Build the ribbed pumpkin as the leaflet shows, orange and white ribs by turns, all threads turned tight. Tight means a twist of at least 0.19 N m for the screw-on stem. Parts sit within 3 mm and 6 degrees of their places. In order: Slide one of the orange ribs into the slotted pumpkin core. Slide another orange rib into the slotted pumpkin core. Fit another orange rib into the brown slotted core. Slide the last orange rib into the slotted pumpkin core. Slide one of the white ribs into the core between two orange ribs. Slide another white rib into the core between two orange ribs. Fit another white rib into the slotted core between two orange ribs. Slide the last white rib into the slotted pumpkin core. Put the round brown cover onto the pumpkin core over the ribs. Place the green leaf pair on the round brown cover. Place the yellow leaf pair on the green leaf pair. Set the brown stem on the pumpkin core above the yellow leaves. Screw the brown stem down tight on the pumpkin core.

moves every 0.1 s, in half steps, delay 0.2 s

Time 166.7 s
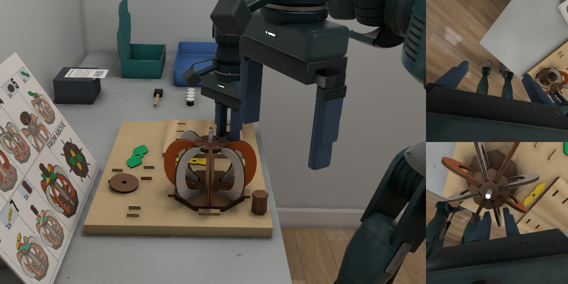C526 R509611476500600501430499571025e522553551 L520561372500600500451500587110e589519345

R407442480498552509540
R394472476500554508540
R391510479502554508540
R392544483502556510538
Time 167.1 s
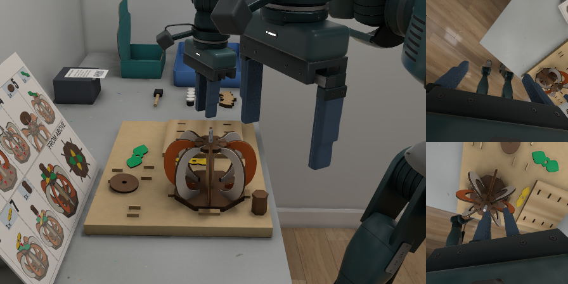C526 R493596473495600500456497590030e516552543 L520561372500600500451500587110e589519345

R401576489502558510500
R413596495503558512500
R424604500504554509500
R437604504504546509500e489530461
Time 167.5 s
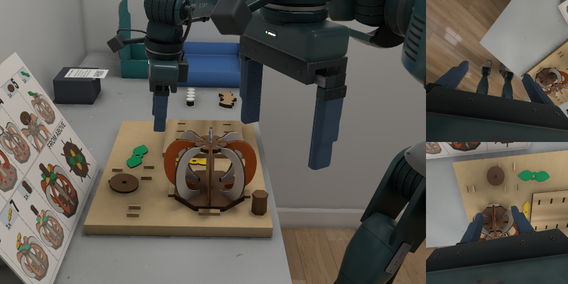C526 R474603470491599504490495599061e512555536 L520561372500600500451500587110e589519345

R452588505502532508500
R470560505501516506500
R486534503
R494514501
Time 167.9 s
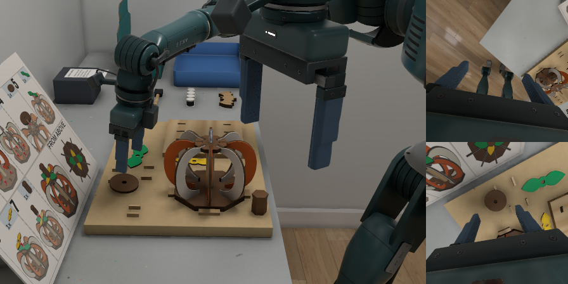C526 R461623470488599511524492597072e509562527 L519561372500600500451500587110e589518345

hold
hold
hold
R500522502502500489500
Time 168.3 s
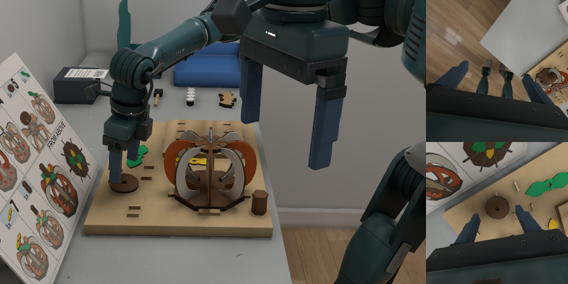C526 R459628471487598512526492596072e509563526 L520562372500600500451500587110e589518345

R500542502504502481500
R498546502505502485500
R498534502
R498518502
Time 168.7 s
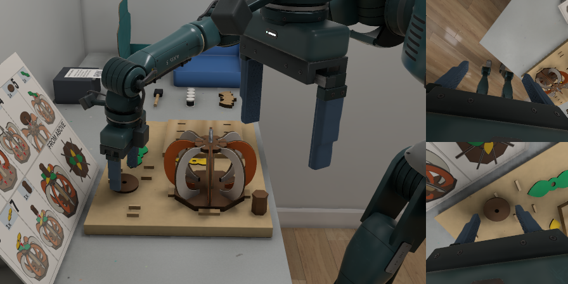C526 R459633471495599513525488596072e509565523 L519562372500600500451500587110e589518345

R498506502498500500460
R498502500500500500460
R500502500500500500460
R500502502500500500460
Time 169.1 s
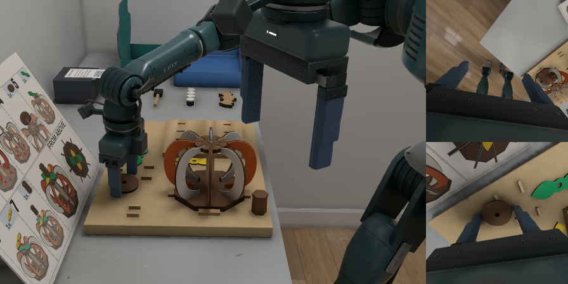C526 R459636471496599513525488596064e509567521 L520561372500600500451500587110e589518345

R500502502500500500490
R500500502502500500490
R500500502502500500490
R500492500
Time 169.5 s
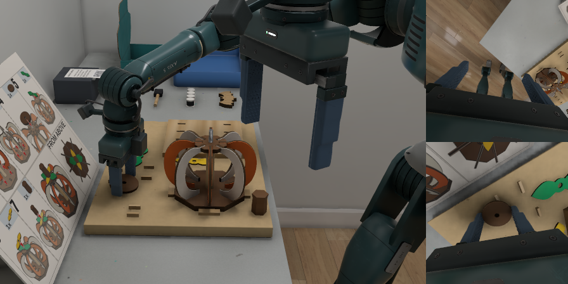C526 R459637471496599513525488596057e509567521 L520561372500600500451500587110e589518345

R502482498
R505462495
R511446495498500500500
R524424497495502497500
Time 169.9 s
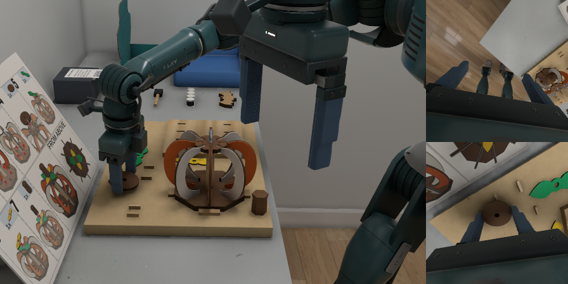C526 R459633471496599514525487596057e508565522 L519562372500600500451500587110e589518345

R538410498495506495500
R552400496492508493500
R567402495490510492500
R581410494488510490500
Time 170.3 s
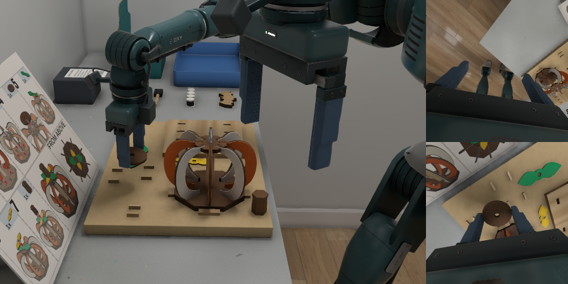C526 R465618470498599511528490596057e509561526 L519561372500600500451500587110e589518345

R593424494488510490500
R605448493490510492500
R611470494490508492500
R599494494492506493500
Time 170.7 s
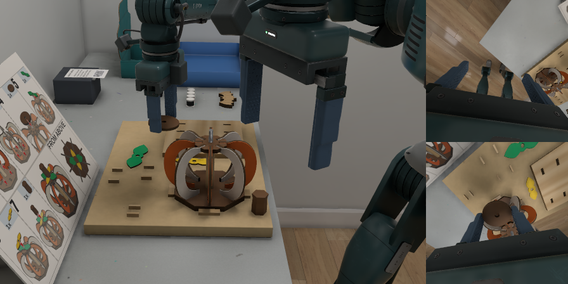C526 R482600469503600502534497594057e511556535 L520561372500600500451500587110e589519345

R579510495497504495500
R548518495
R522518499
hold
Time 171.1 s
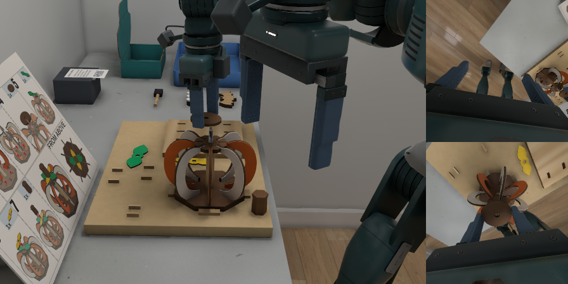C526 R500599468506600498538500593057e515555541 L520561372500600500451500587110e589519345

hold
hold
R498504498502500502500
R496506499505500503500
R496508499503500503500
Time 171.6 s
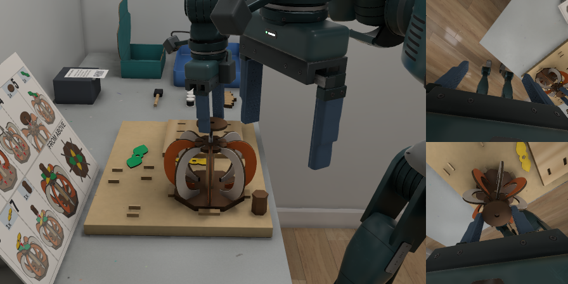C526 R502601468507600498538499593057e516556542 L520561372500600500451500587110e589518345

R498508500
R500510500
R500512500
R500514500
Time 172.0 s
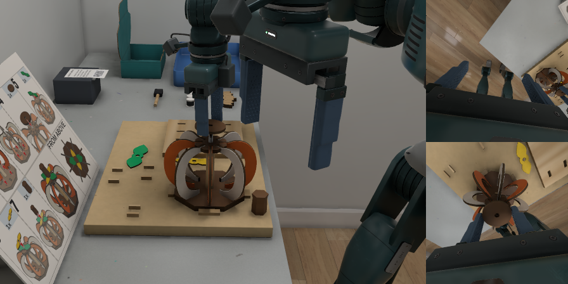C526 R501603468505600500538498593057e515556541 L520561372500600500451500587110e589518345

R498518500
R498518500
R500516500
R500516500
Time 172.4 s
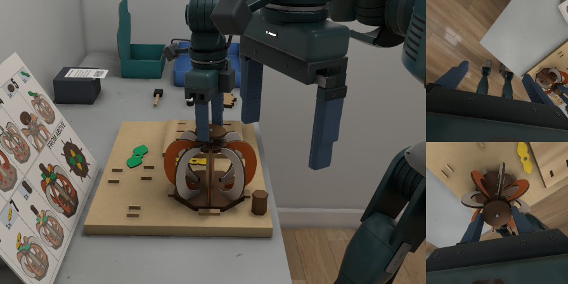C526 R501605468505600500538498593057e516557541 L520562372500600500451500587110e589518345

R498514500
R498512500
R498508500
hold
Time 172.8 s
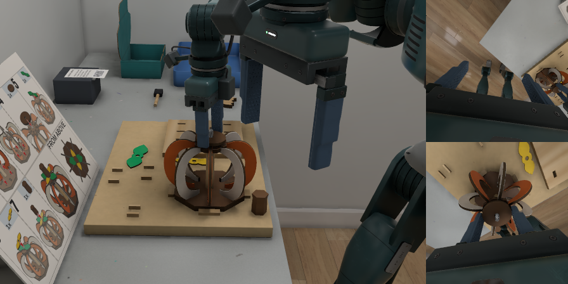C526 R501608468505600500538498593057e516558541 L520561372500600500451500587110e589518345

hold
R498502500500500500511
hold
hold
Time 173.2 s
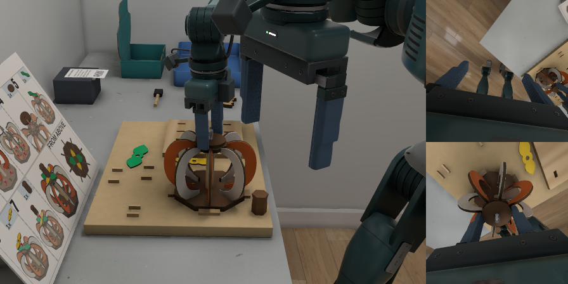C526 R501609468505600500538498593057e516558541 L520561372500600500451500587110e589518345

hold
R500500500
R498490502500498500500
R491478506500490502500
R469470525500464502500
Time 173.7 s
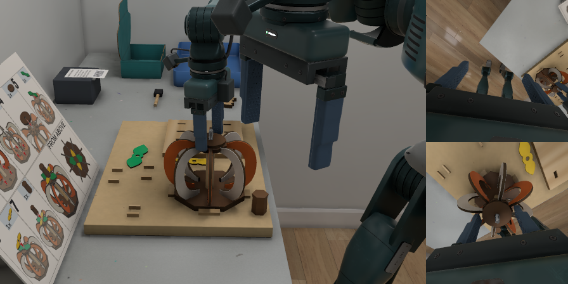C526 R501609468505600500538498593068e516558542 L520562372500600500451500587110e589518345

R447474547500438502500
R430488563500418502500
R421500569498406502472
R418514572499400504500e518486527
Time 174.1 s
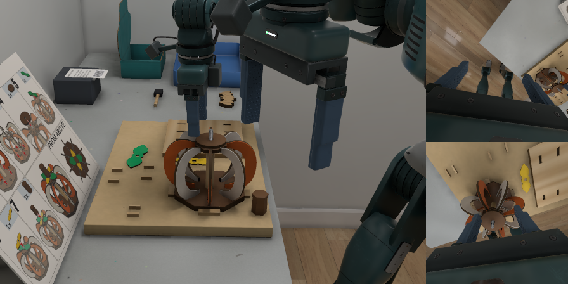C526 R493604474504600501507499600068e517556544 L520561372500600500451500587110e589518345

R418530572499396504500e515488521
R419546569499394504500
R424562564497392503500
R431574558497398503500
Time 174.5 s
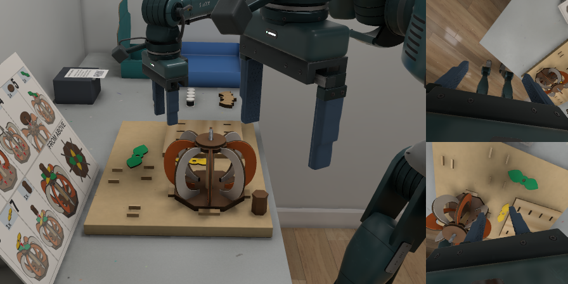C526 R476608489501600502440499580043e521553549 L520561372499600500451500587110e589518345

R441582548498408502500
R457576536498430502500
R474556520498462502500
R486532509500486502500
